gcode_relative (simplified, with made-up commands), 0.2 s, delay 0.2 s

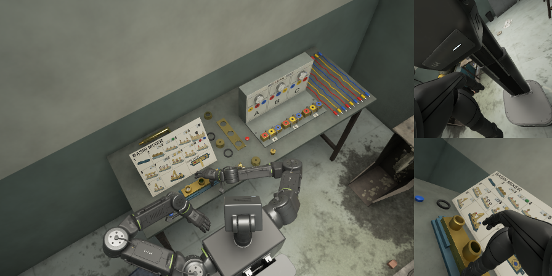R 486 -63 102, 22 26 -94, 79 51 33, 81, tips 14 -9 103, 20 88 104, 5 86 105, -8 33 54, -18 32 49. L 263 100 220, 1 0 -100, 89 45 1, 78, tips 12 7 104, 18 -82 106, 4 -85 105, -10 -85 102, -24 -85 87. Base. Camera -189 192 1692, 48 -22 -85, -53 -85 -8

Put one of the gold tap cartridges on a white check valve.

T1 G91 G1 X-0.7 Y-10.4 Z5.4 A0.0 B0.0 C0.0 S66.7
T1 M100 (thumb) -0.3 10.6 1.3
T1 M100 (index) -0.1 -15.1 1.0
T1 M100 (middle) 0.0 -11.3 0.0
T1 M100 (ring) 0.0 -0.2 1.0
T1 M100 (little) -0.5 0.9 1.5
T2 G91 G1 X0.0 Y0.0 Z0.0 A0.0 B0.0 C0.0 S77.6
